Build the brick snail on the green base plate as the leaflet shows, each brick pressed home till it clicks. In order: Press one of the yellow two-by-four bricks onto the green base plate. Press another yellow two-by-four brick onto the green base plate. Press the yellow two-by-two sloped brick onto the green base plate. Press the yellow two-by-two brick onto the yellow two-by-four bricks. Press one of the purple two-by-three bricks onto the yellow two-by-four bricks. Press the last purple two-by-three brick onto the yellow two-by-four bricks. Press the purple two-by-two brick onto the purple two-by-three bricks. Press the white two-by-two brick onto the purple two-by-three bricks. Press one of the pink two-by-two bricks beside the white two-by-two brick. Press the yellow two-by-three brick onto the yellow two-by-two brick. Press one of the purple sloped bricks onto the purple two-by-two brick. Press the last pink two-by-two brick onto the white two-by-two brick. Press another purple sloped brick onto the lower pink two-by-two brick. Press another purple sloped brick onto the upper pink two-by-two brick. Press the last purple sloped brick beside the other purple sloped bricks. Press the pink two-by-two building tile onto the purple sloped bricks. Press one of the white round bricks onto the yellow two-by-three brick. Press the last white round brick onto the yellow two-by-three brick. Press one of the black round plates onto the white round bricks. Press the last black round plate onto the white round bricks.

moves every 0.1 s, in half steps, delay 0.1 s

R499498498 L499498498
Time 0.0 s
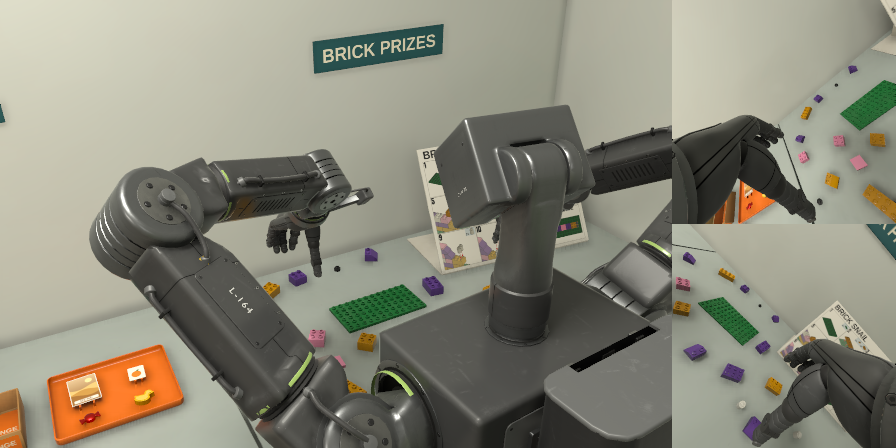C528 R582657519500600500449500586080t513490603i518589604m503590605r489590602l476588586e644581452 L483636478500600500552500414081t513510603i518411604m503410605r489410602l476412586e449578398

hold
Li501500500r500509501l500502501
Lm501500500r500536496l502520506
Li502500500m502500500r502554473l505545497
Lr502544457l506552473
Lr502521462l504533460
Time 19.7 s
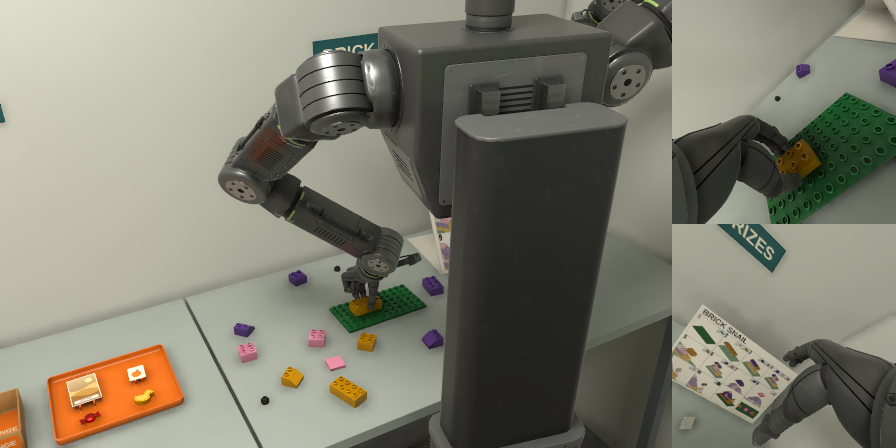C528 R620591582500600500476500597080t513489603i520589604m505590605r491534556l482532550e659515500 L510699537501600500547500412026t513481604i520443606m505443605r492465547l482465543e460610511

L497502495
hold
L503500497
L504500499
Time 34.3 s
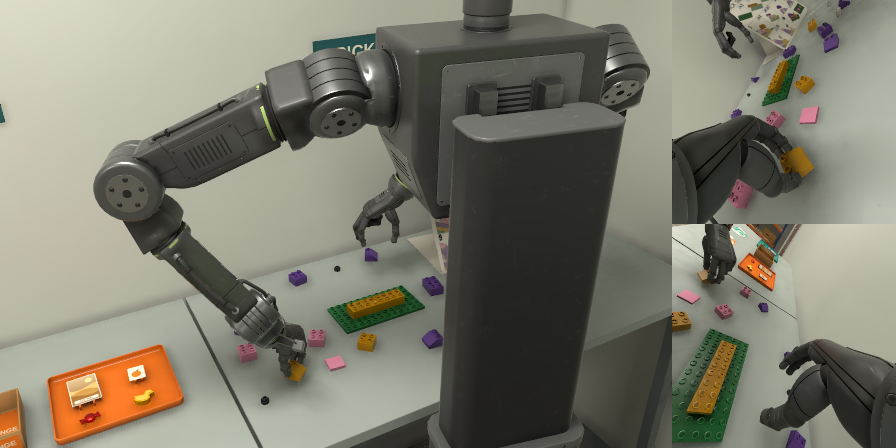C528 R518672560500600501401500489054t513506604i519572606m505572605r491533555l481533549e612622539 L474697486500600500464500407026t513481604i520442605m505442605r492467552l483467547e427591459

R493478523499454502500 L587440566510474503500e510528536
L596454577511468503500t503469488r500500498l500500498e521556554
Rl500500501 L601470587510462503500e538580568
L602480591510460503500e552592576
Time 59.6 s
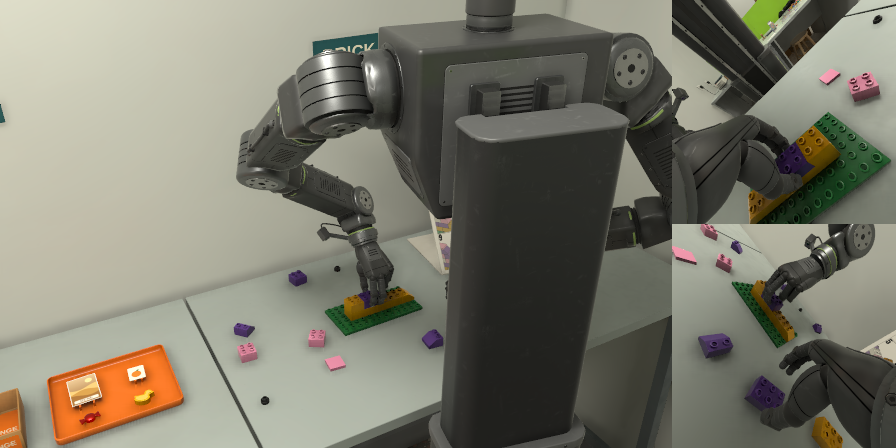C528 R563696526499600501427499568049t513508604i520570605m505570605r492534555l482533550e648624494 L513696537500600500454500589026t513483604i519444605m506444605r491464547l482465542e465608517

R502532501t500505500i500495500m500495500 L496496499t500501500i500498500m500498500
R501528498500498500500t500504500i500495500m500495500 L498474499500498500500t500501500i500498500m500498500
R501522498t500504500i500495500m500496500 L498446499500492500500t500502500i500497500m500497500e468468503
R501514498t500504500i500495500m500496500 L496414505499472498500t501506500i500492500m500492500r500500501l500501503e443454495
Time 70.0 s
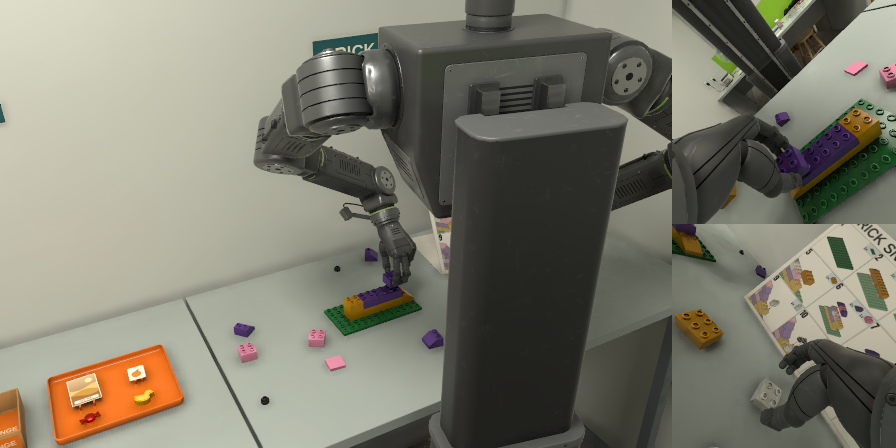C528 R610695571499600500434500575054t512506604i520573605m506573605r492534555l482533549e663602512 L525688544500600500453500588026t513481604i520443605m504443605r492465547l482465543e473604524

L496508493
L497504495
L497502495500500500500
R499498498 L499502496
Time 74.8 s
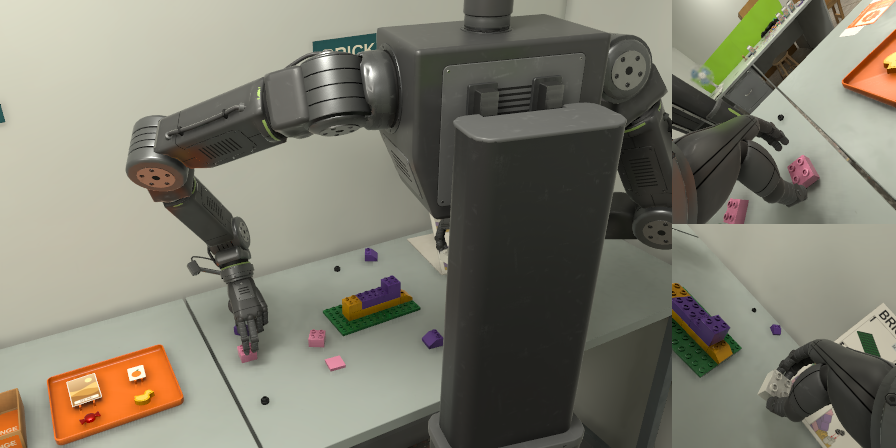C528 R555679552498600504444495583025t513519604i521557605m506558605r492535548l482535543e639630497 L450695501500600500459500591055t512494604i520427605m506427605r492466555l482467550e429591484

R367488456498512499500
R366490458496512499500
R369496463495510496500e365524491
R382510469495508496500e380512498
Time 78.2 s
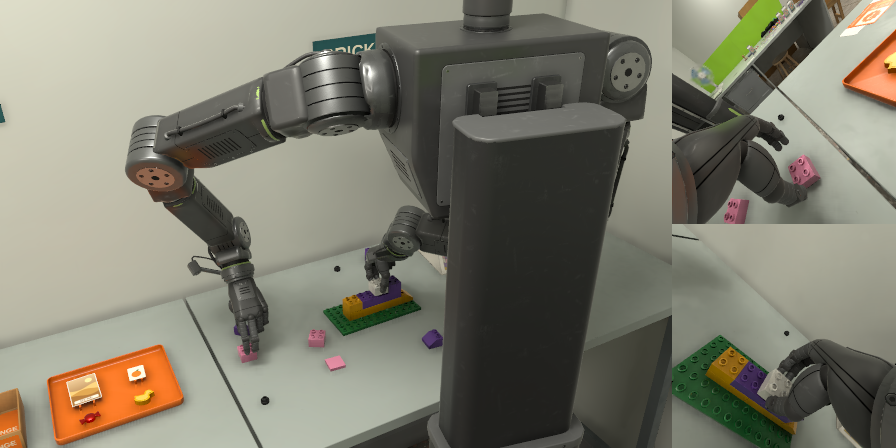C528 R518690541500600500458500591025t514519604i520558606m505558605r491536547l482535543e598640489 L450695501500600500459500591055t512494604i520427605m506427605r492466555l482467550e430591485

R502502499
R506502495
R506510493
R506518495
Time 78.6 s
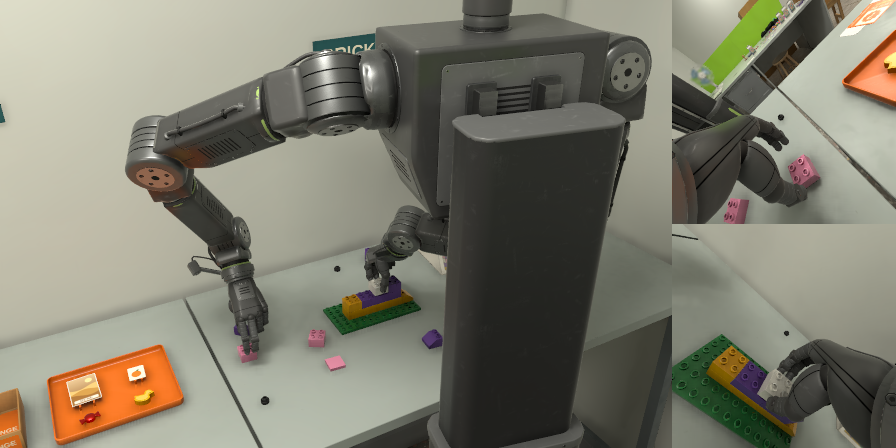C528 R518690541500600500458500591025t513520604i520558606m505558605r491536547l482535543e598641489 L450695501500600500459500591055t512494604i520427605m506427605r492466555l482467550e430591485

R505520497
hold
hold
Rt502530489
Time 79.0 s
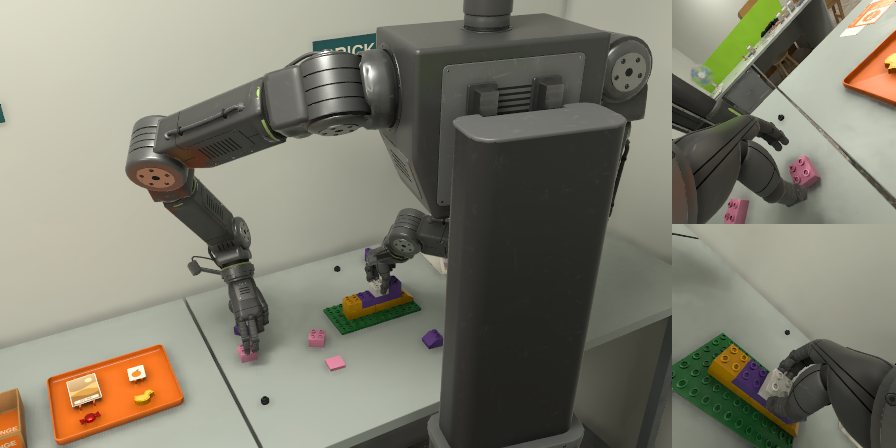C528 R518691541499600501458499591025t513520604i520558605m505558604r491536547l482535543e598640489 L450695501500600500459500591055t512494604i520427605m506427605r492466555l482467550e430591485

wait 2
R505508497t501516496i499492498m500493498 L502510501500502500500t500495500i500504500m500505500
R505504497t501500500i500499500m500499500 L503522503500504500500
R505502497t500499500i500501500m500501500 L503532503t500495500i500504500m500505500
R505496497t500498500i500501500m500501500 L504532501500504500500t500495500i500505500m500505500
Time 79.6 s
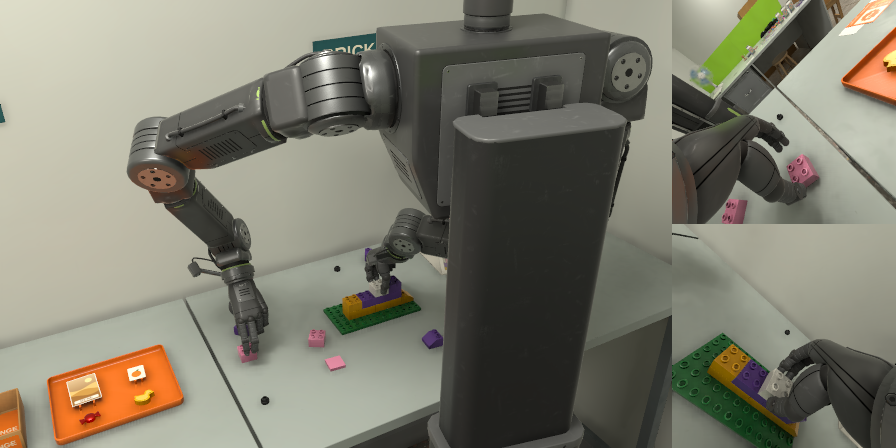C528 R518691541499600501458499591028t513518604i520559606m505559605r491536547l482535543e598641489 L450697502500600500460500592047t512491604i520430605m506432605r492466555l482467550e431593486

R505476497t500499500i500502500m500502500 L502528499m500505500
R509452498t500498500i500503500m500502500 L502520499t500496500i500505500m500505500
R529436509499500502500t500492500i500508500m500508500r500499503l500499502e526500510 L502512499t500496500i500505500m500505500
R553436520496500505500t500488500i500512500m500514501l500498503 Lt500496500i500505500m500505500
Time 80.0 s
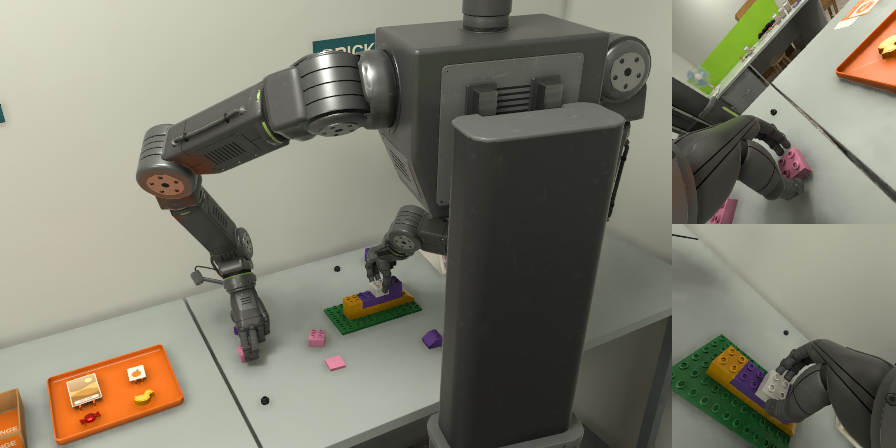C528 R519687541500600500458500591033t513516604i521562606m505561605r491536547l482535543e599641489 L450702502500600500461500592037t512486604i520435606m506437605r492466555l482467550e433596488

R585456530493500508500t500490500m500511501r500498506l501498505 Lt500496500i500506500m500505500
R612480531490500512500t500495500m500505500r500500503l500500503 Lt500496500i500506500m500505500
R627496528489500509500r500500503l500500503 Lt500501500i500506500m500501500
R633502523489498507500i499501500r500500502 Lt500498500i500501500m500501500
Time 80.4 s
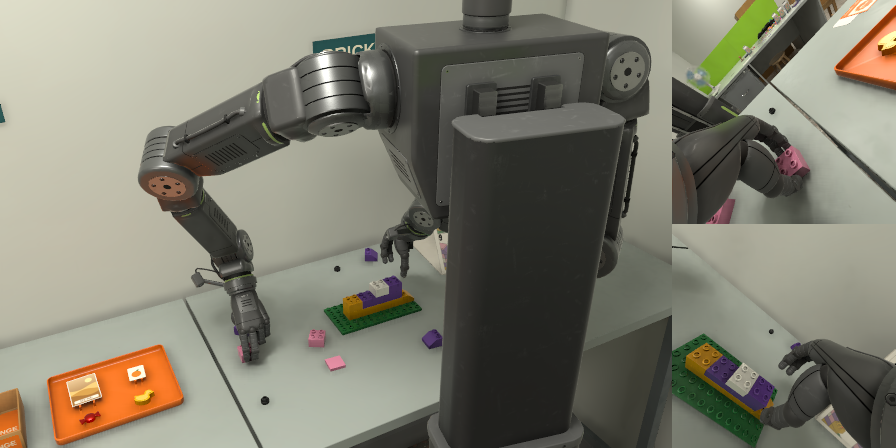C528 R530680545496600497458501591054t513506604i521572606m505573606r491534552l482533547e609640490 L450702502500600500462500592029t512483605i520441606m506442606r492466555l482467550e433596488

R632502519491498502500l501499502 Lt501486497i499505498m499506498r499500499l500500499
R631504516r500500502l501500501 L502496499t503473492i499510496m499512495r500500498l500500498
R631506516500492494500r500500501e616450511 L513482506t504468488i498515495m499515493l501500498
R630512514505486491500e616438516 L529468515t503470489r500500498l501500498
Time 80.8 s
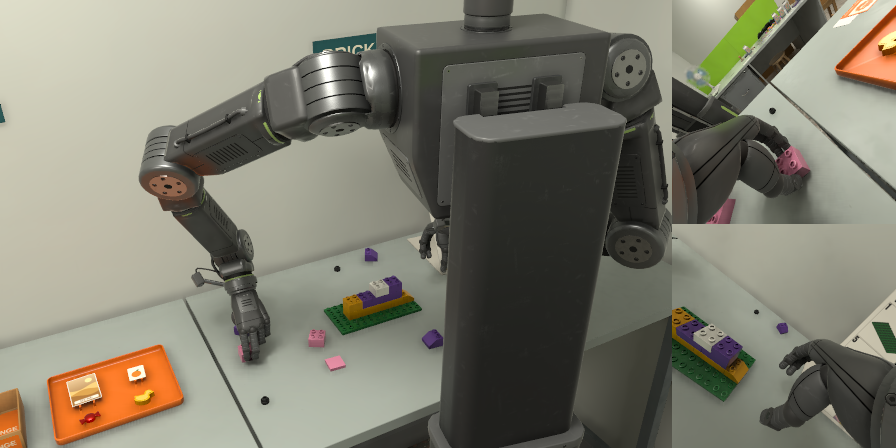C528 R554681549493599492458505590054t513505604i520573606m505572605r492534555l482533550e633633491 L451702502500600500461500592026t513481604i520442605m505443605r492466554l482467549e433596488

R630520514509478490500r500499501e614430517 L558460530t503470489i498516495m500516494r500500498l501500498
R624530512512474493500e602426514 L585460544500498500500r500500498e510490536
R607542511512474495500 L602464556500496500500r500500498l500500498e521498550
R586552507509478497500 L611466560e529504557
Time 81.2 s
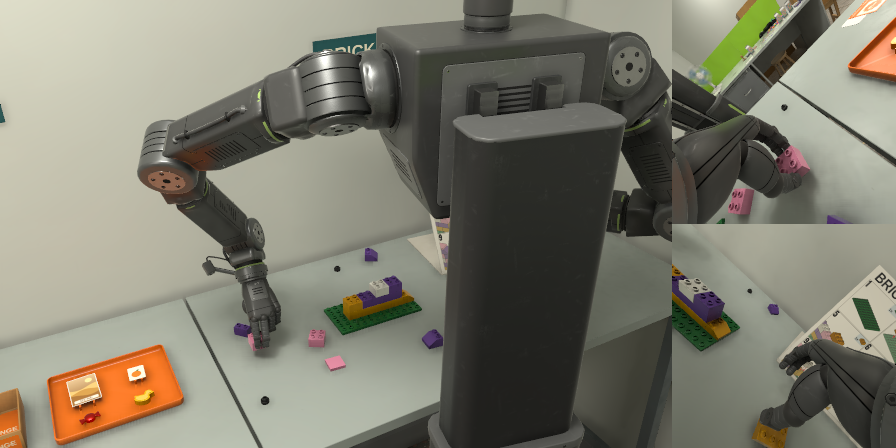C528 R575685551499600496447502585054t513505604i520573606m505573605r492534556l482533550e651622494 L460696507500600500461500592026t513481604i520443605m506443605r492466551l483467546e434594492

R557554505507484498500 L613468561501494498500m498516493r500500498l500500498e535508558
R535550500 L613468561501494498500e539510560
R515534498 L614468559501494498500r500500498l500499499e544510561
L614468559500494500500e550512563
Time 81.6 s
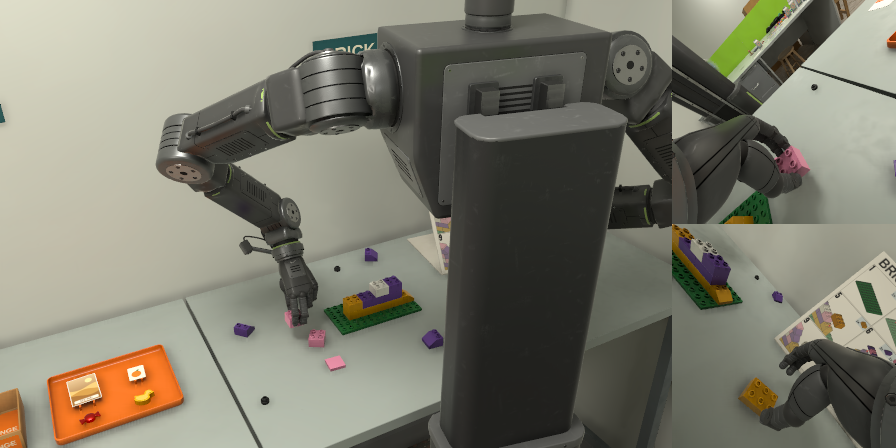C528 R584692553500600500440500580054t513505604i520573606m505573605r492534556l482533550e654618495 L476691517500600500459500591026t513481604i520443605m505443605r492466550l482467545e438595499

L613468561e556510565
L611470560500496500500r499499499l500499499e560510564
L602472556501496498500e558510557
L590478548501496498500e555508548
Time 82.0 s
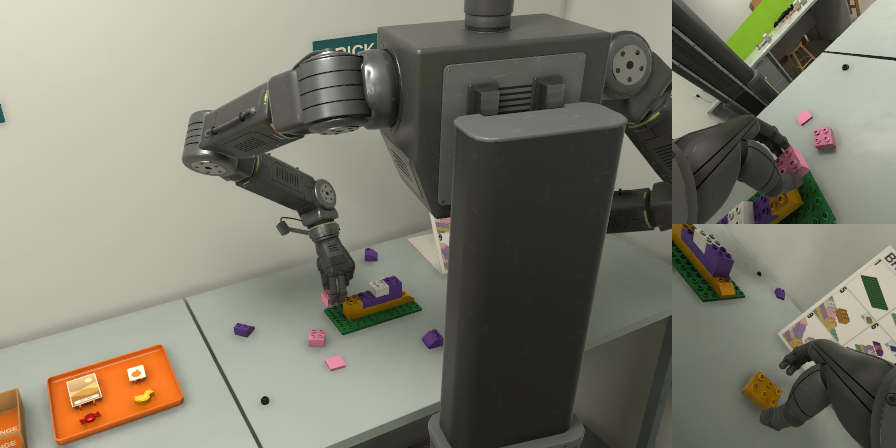C528 R585695553500600500439500580054t513505604i520573606m505573605r492534556l482533550e654619494 L497686529500600500456500590026t513481604i520443605m505443605r492466548l482466544e449597513

L571490536
L553502526t502469488r500499499l500499499
L531506514
L515504506
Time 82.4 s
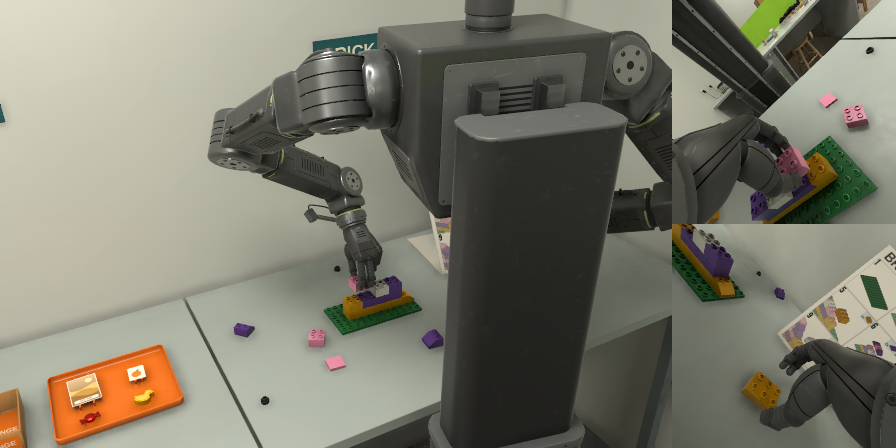C528 R585695553500600500439500580054t513505604i520573606m505573605r492534556l482533550e654619494 L509684535500600499455501589026t512481604i520443605m505443605r491465547l482465543e456599518

hold
hold
hold
hold
hold
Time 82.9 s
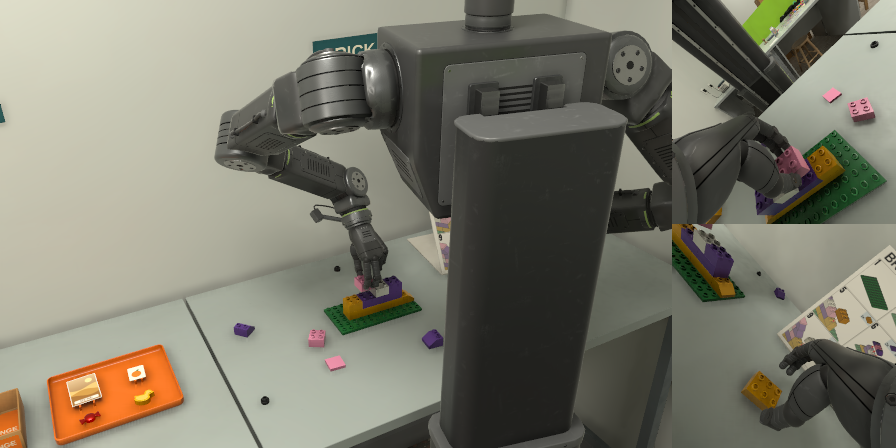C528 R585695553500600500439500580054t513505604i520573606m505573605r492534556l482533550e654619494 L510685536500600500455500589026t512481604i520443605m505443605r491465547l482465542e457599518

R499500498 L497500497
R497500497
hold
L497500497
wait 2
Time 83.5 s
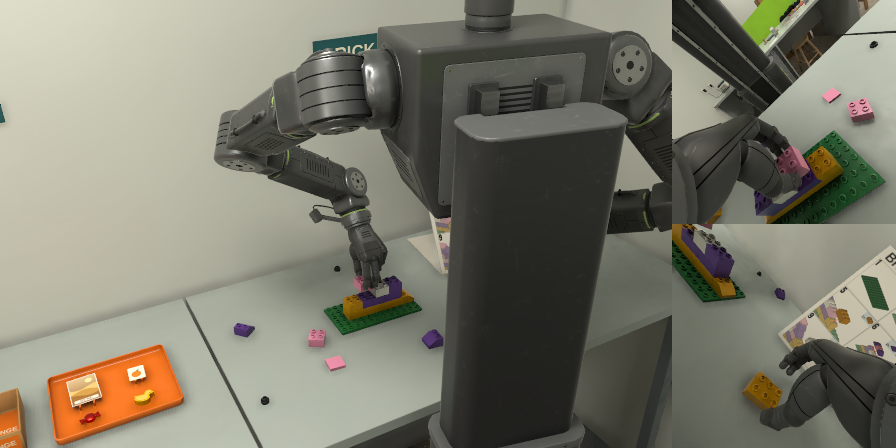C528 R584695552500600500439500580054t513505604i520573606m505573605r492534556l482533550e654619494 L509685536500600500455500589026t512481604i520443605m505443605r491465547l482465542e457599518

hold
L499506502503504497500
L501514504504506495500
L501520504504506495500
L501522502
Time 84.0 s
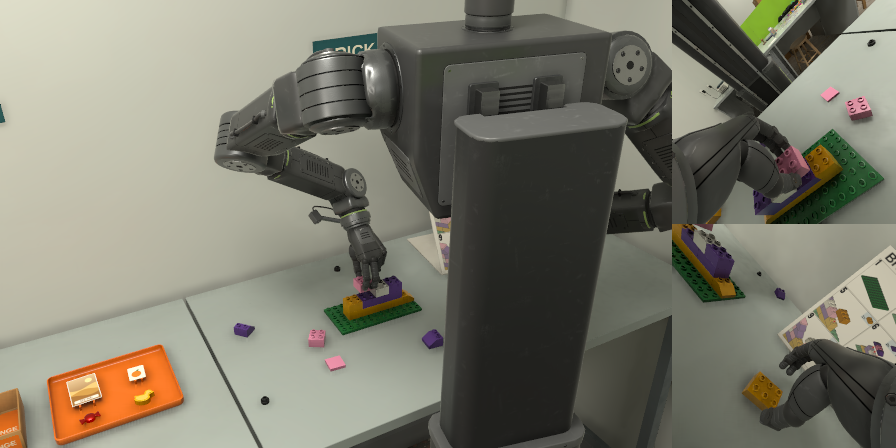C528 R584695552500600500439500580054t513505604i520573606m505573605r492534556l482533550e654619494 L509686536502600501456500590026t512481604i520443605m505443605r491465547l482465542e457600518

L504518501
L506512500
L504508499502500501500
L503506497
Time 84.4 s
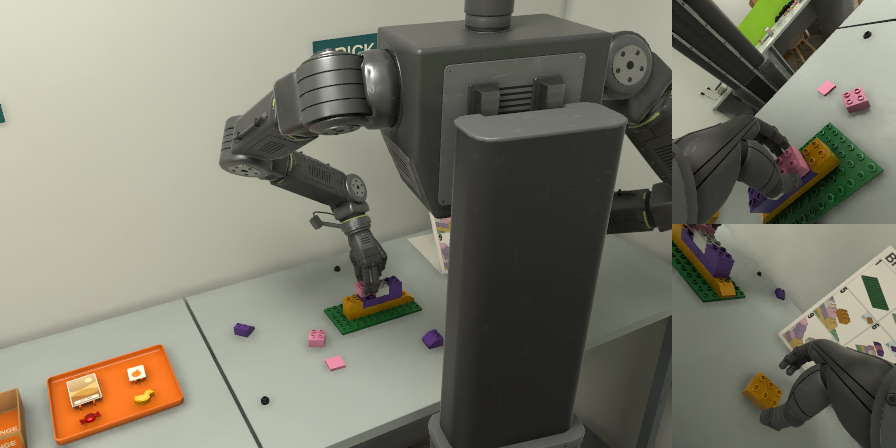C528 R584695552500600500439500580054t513505604i520573606m505573605r492534556l482533550e654619494 L510689537503600501457500590026t512481604i520443605m505443605r491465547l482465542e459602518

L501504498
L498502499
L501500498
L502500494
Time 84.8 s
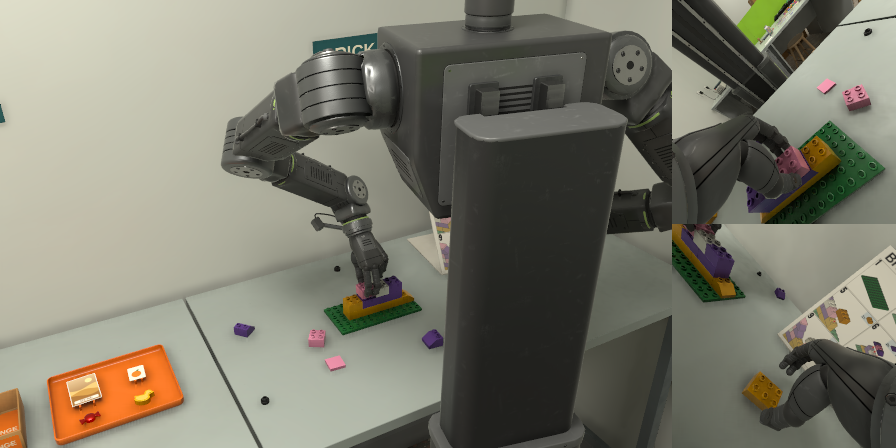C528 R584695552500600500439500580054t513505604i520573606m505573605r492534556l482533550e654619494 L510690537503600502457499590026t512481604i520443605m505443605r491465547l482465542e459602518

hold
L502500494
L501500498
L498502501
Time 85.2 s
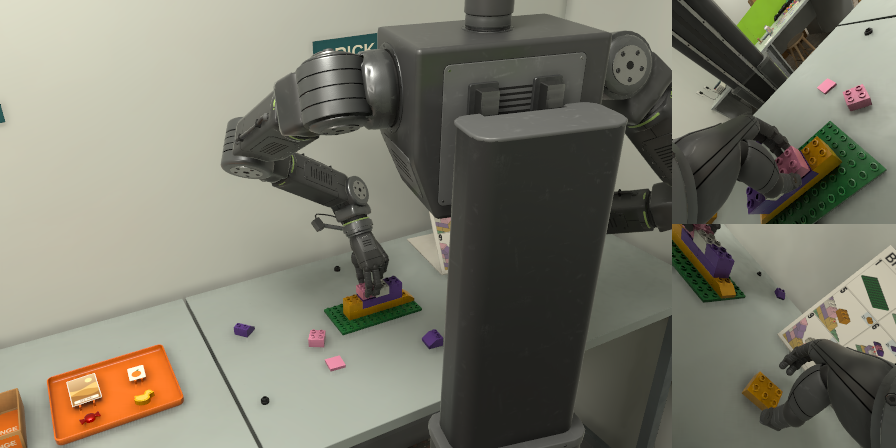C528 R584695552500600500439500580054t513505604i520573606m505573605r492534556l482533550e654619494 L511690536503600502457499590026t512481604i520443605m505443605r491465547l482465542e459603518

L498510501
L496518499
L497518497
hold
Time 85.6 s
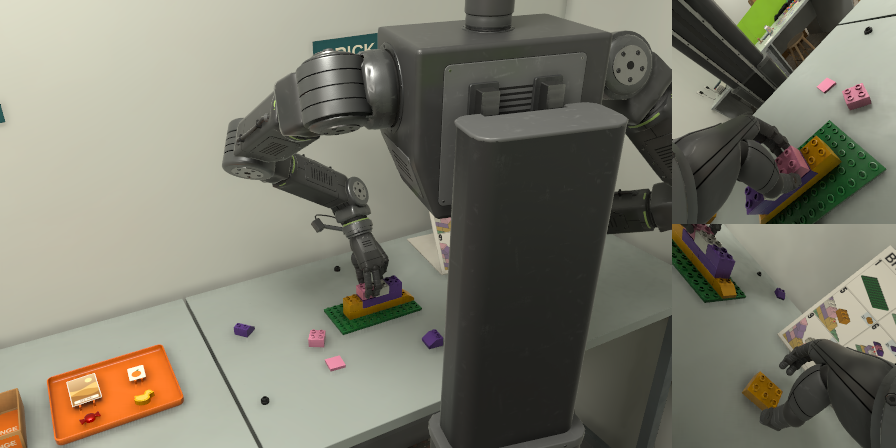C528 R584695552500600500439500580054t513505604i520573606m505573605r492534556l482533550e654619494 L511691537503600502457499590026t512481604i520443605m505443605r491465547l482465542e460603518

hold
hold
R501510502500502500500t500505500i500497500m500495500 L497506497t501484496i499508498m500508497
R503522505500506500500 L497504497t501500500i500501500m500501500
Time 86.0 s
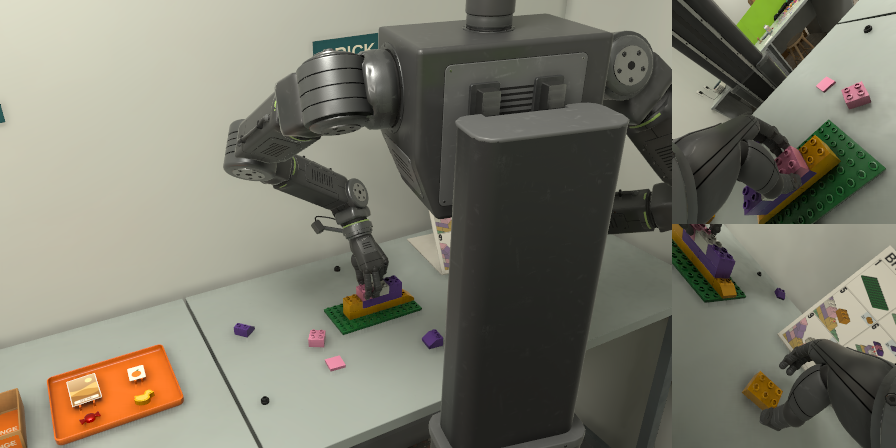C528 R584695552500600500440500580053t513506604i520573606m505572605r492534556l482533550e653619494 L511691536503600502457499590026t512482604i519443605m505443605r491465547l482465542e460603517

R502530507t500505500i500497500m500495500 L496502499t500501500i500499500m500499500
R501532504500506500500t500505500i500496500m500495500 L498496499t500501500i500498500m500498500
R500528500i500496500m500495500 L498474499t500501500i500498500m500498500
R501522498t500504500i500496500m500495500 L499448498500494500500t500502500i500497500m500498500e475468505
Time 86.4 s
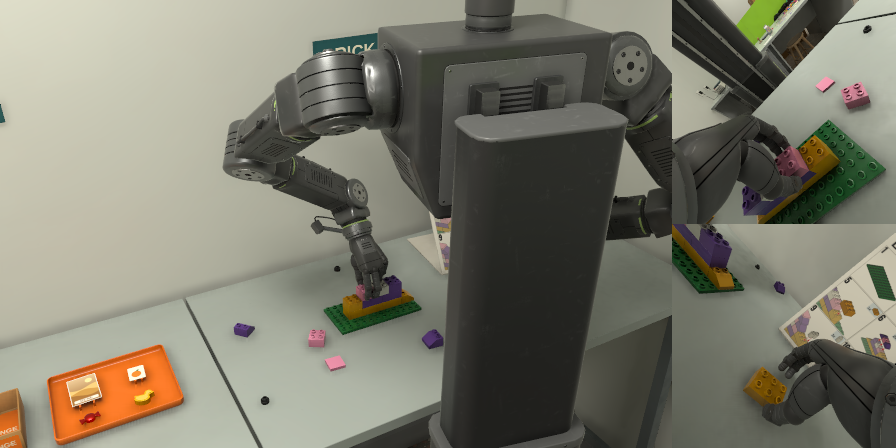C528 R585700554500600500442500581042t513512605i520569606m505566605r492534556l482533550e651621494 L510691537503600502457499590030t512484604i519441605m505441605r491465547l482465542e460604517

R499512498t500504500i500495500m500495500 L499424498500476500500t501507500i500492500m500492500r500500502l500501503e454454495
Rt500504500i500495500m500495500 L499412498502454501500t501511500i500486500m500487500r500501503l500501502e439450482
Rt499504500i500494500m501495500 L500408500502436501500t501509500i500489500r500501506l501502505e427450466
Rt499504500i500494500m501495500 L499406502502424501500t500505500l500501502e425450457
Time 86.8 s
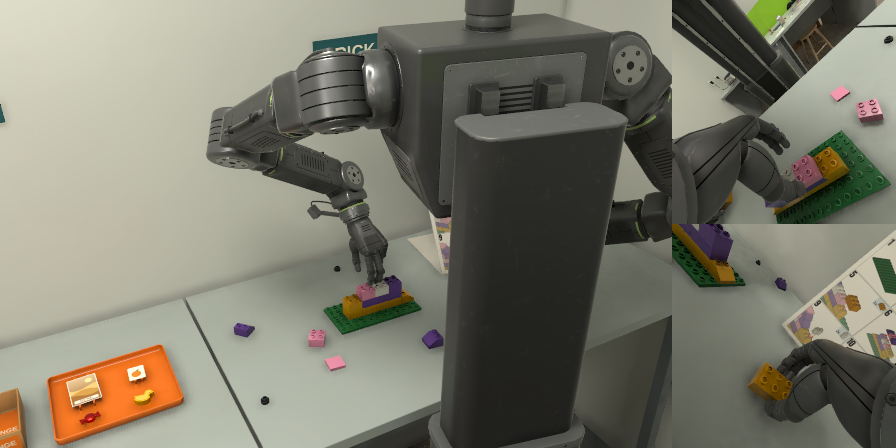C528 R585702554500600500442500582032t513516605i520563606m505560605r492534556l482533550e650623493 L510680537502600503444498583048t512492604i519430605m505431605r492465549l481466545e454597517

Rt500499500i500494500m501500500 L498408506501418498500l501502503e427452451
Rt500499500i500493500 L497408511500416494500r500500502l501501502e431454444
Ri500493500m499500500 L496416522496416484500r500500502l501501502e440464442
R499496498t501514497i500495498m499493498r500500499 L494426536494418477500
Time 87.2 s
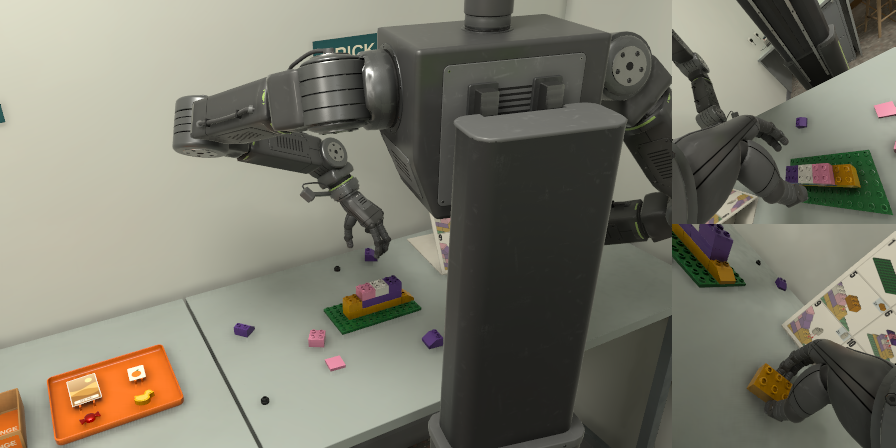C528 R585702554500600500442500582030t513515605i520556606m506559605r492534556l482533550e650623493 L510664538501600505413498549055t512495604i519427605m505427605r492466554l482468548e441589509

R491476495t502527493i499491496m499488496r500500497l500500498 L492454554496418480500r500500501l500500501
R479452494t504535488i498487495m499485494 L491482571497418489500r500500501
R457426491498500499500t503532489i498485495 L492508581496416499500
R435414487496502499500i498484495m500484494r500500498l501500498 L494522584494416507500l500499501e512492522
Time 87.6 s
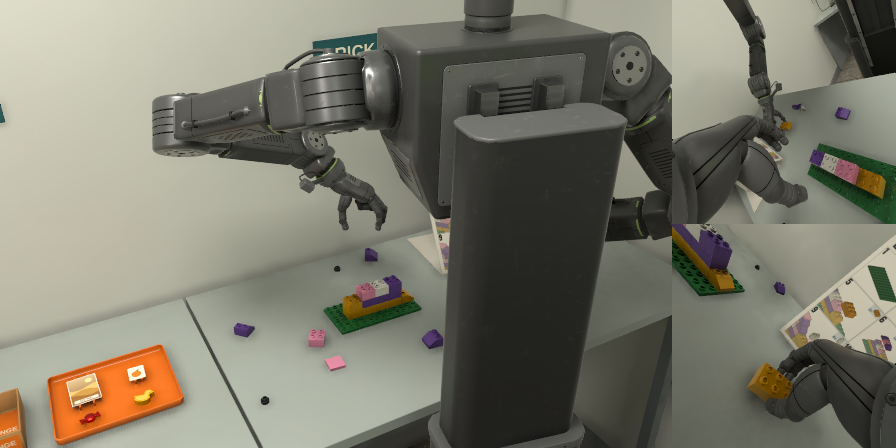C528 R583698553500600500443500582025t513518604i520556605m505557605r492534553l482533548e650622493 L509657547508600504400508504055t512495604i519427605m505427605r492466555l482468549e435586501

R410414481494502498500r500500498 L496534576493418510500e520488537
R392424476494504498500t503531488r500500498l501500498 L497542566492422512500e525494541
R381440473494506498500 L499548544493434508500e523510528
R373452471496508499500m498484493r500500498l500500498 L501548523497448503500e517526511
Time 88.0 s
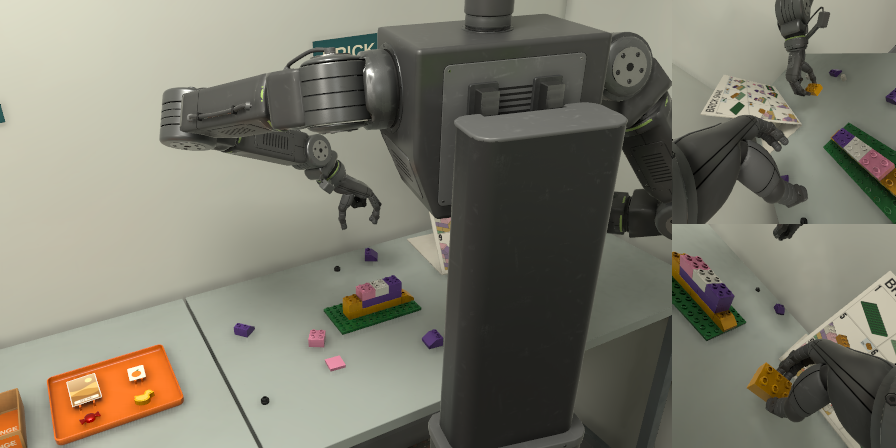C528 R566683550501600497444503583025t513518604i520556606m506557606r492533551l483533546e643628493 L508664561501600501411501455055t512495604i519427605m505427605r492466556l482467550e438585507

R367462469498508499500 L500536508500466500500e510524501
R366468466499508502500 Le505516497
R366474466501508502500r500501498l500501499
R366478466504508501500
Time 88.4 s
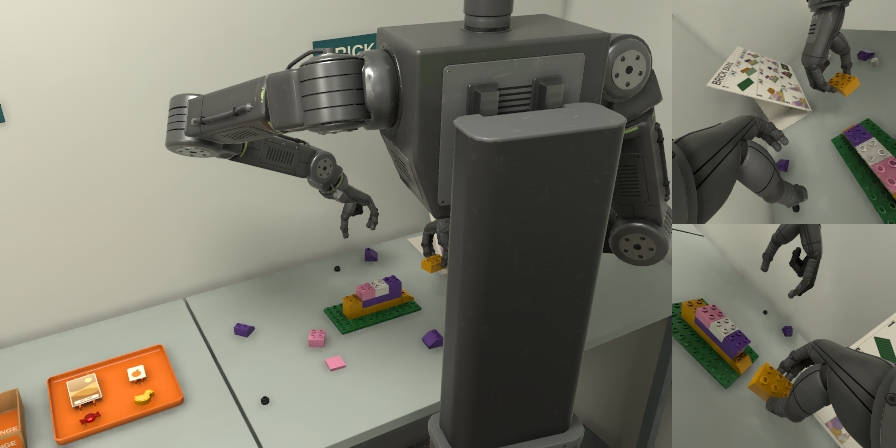C528 R547678545501600496448504585025t513518604i520556606m504557605r492533549l482533544e628636492 L508668562501600500418501442055t512495604i519427605m505427605r492466556l482467550e439588507

R367484464506510502500 L502500499
R365486464506510502500e374516489
R365496462506508502500
R370504461504506501500e388500506
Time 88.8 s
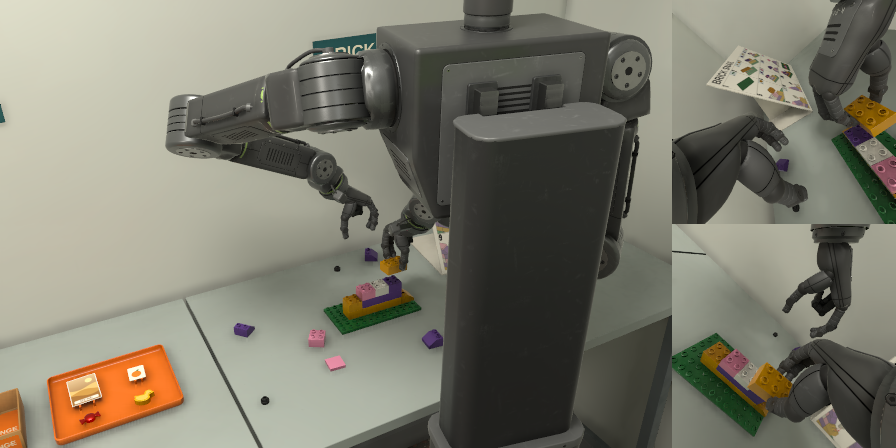C528 R521676539500600498453502588025t513518604i520556606m504557605r492534548l482534544e602641489 L508668562501600501418501442055t512495604i519427605m505427605r492466556l482467550e440588507

R383520465504506501500e407494526
R403532469e431492544
R435544479501504502500e456492549
R462546487e476494545
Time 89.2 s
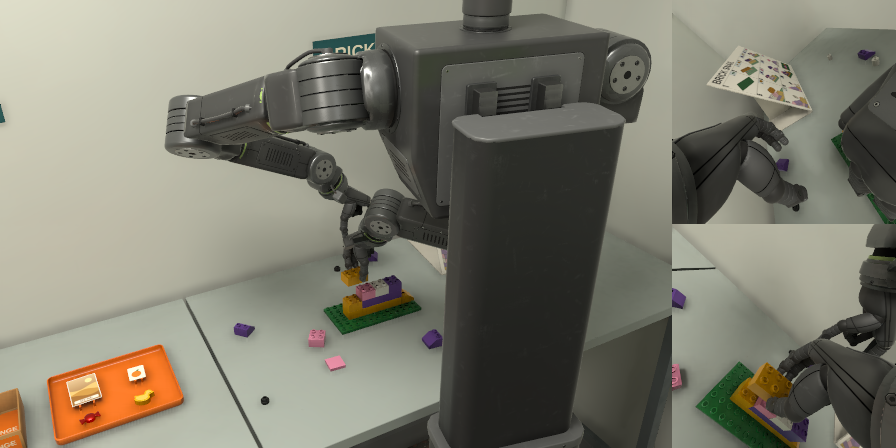C528 R505679534501600500456500590025t513518604i520556606m504557605r492534548l482534544e590640492 L507668562501600501418501442055t512495604i519427605m505427605r492466556l482467550e440588507

R485536494e491496531
hold
hold
R502500499500500500500
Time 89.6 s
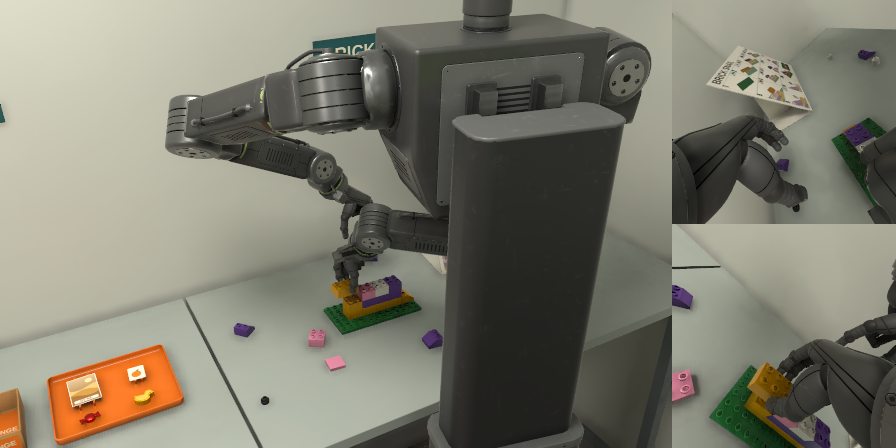C528 R501685533500600500456500590025t513518604i520556606m504557605r492534548l482534544e587639498 L508668562501600501418501442055t512495604i519427605m505427605r492466556l482467550e440588507

hold
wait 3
R504498499 L505500497499500502500
hold
hold
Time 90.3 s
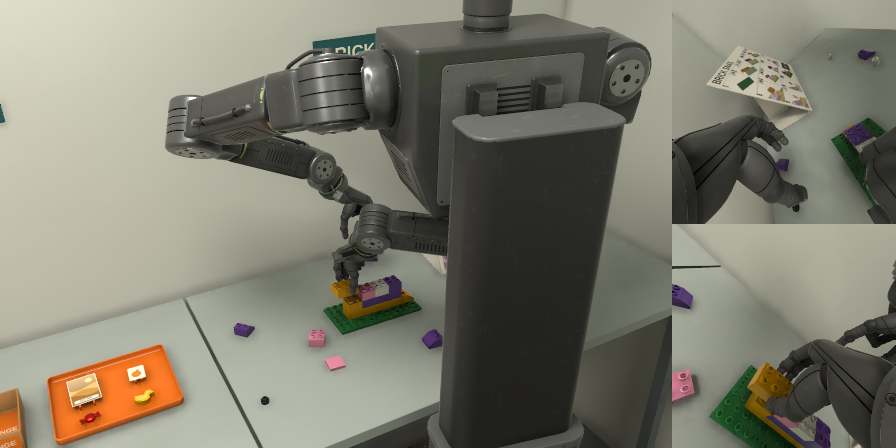C528 R501685533500600500456500590025t513518604i520556606m504557605r492534548l482534544e587639498 L508669562500600500418500442055t512495604i519427605m505427605r492466556l482467550e440588507

R504498499 L504498499
hold
hold
R502500499
R504502501501502498500
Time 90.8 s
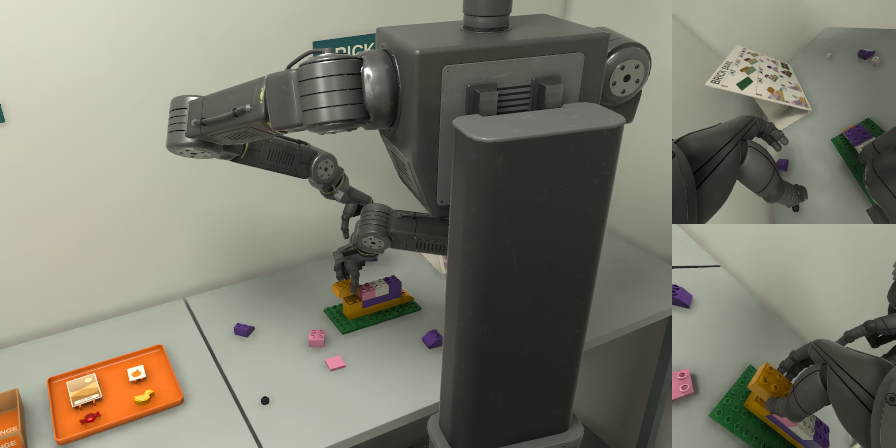C528 R502685533500600500456500590025t513518604i520556606m504557605r492534548l482534544e587639498 L508669562500600500418500442055t512495604i519427605m505427605r492466556l482467550e440588507

R505506504504506495500e491498510
R507508504504508493500e491496516
R506510502e496496520
R506512500501504498500t503531489i497483494r500501499l500501499e500496521
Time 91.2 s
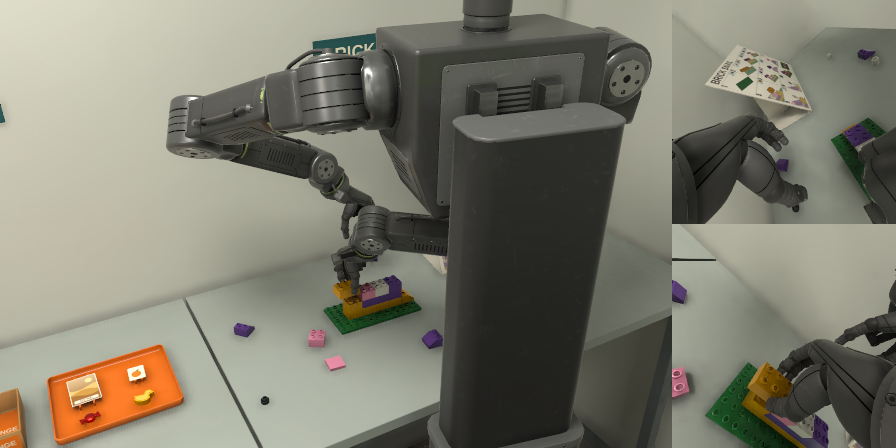C528 R502686534503600502460500591025t513518604i520556606m504557605r492534548l482534544e586639500 L508668562500600500418500442055t512495604i519427605m505427605r492466556l482467550e440588507

R507516498e503498520
R506518500e504498522
R508514500e504498522
R508510502r499501500e504496522
